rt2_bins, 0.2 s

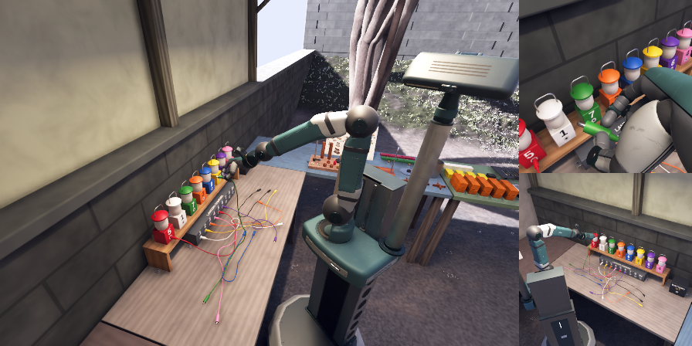R 349 -393 1196, 70 -10 -70, -25 -96 -12, 2, tips 17 34 107, 19 57 108, 6 45 63. Base. Camera 709 447 1752, -47 -72 -51, -84 54 2

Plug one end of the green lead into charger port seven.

0 89 110 130 131 124 101 255 128 128 128 128 128 128 128 128 128 128 128 128
